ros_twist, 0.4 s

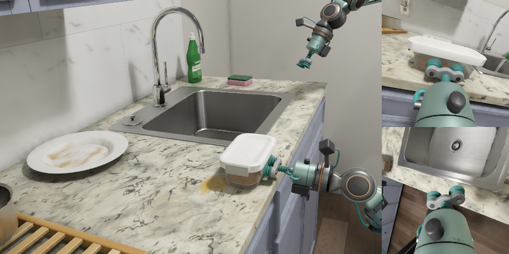R 551 -220 1057, 40 43 -81, 50 -84 -20, 40. L 529 302 943, 100 2 6, 2 -100 -1, 0. Camera 333 1026 1340, 44 -82 -37, -89 -45 -7

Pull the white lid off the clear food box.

right_twist: {linear: {x: 0.000, y: 0.000, z: 0.000}, angular: {x: 0.00, y: 0.00, z: 0.00}}
right_gripper: {position: 0.040}
left_twist: {linear: {x: 0.010, y: 0.001, z: 0.000}, angular: {x: 0.00, y: 0.00, z: 0.00}}
left_gripper: {position: 0.000}
